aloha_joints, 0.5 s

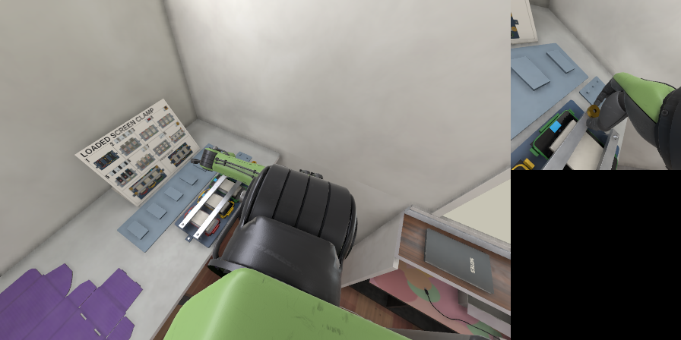R joints 3 38 80 -83 83, 400 -529 68, -6 -1 -100, 8 -100 1, 17, tips 15 24 125, 15 69 125, 7 44 74, -10 40 66. Torso joints 834. Base. Head -68 53. Camera 76 -69 781, 23 -56 -79, -93 -37 0
[0.047, 0.657, 1.404, -1.441, 1.447, 0.18, 0.015, 0.024, 0.125, 0.015, 0.069, 0.125, 0.007, 0.044, 0.074, -0.010, 0.040, 0.066, 0.834, 0.000, 0.000, 0.000, -1.191, 0.918]

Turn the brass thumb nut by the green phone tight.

[0.045, 0.659, 1.404, -1.438, 1.448, 0.17, 0.015, 0.025, 0.125, 0.015, 0.069, 0.125, 0.006, 0.044, 0.074, -0.010, 0.040, 0.066, 0.834, 0.000, 0.000, 0.000, -1.188, 0.918]
